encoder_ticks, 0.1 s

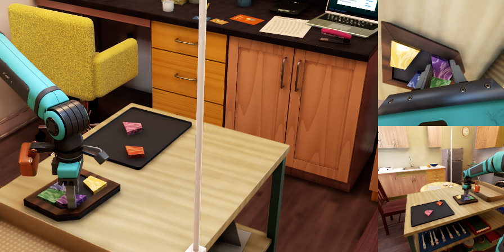R joints -6 -4 115 0 69 138, 596 52 857, 0 0 -100, 74 -67 0, 43. Camera 1722 -615 1741, -64 61 -46, 68 73 2
1985,2007,3352,2047,2834,3613,43

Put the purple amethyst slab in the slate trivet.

1991,2008,3352,2046,2832,3607,40
